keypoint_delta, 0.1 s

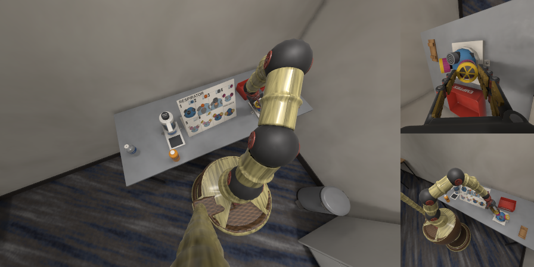R 438 818 620, 53 82 22, -76 57 -31, 57. Base. Camera 937, 0 91 41, 100 0 0

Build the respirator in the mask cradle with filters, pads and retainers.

R504506502493506496508494503
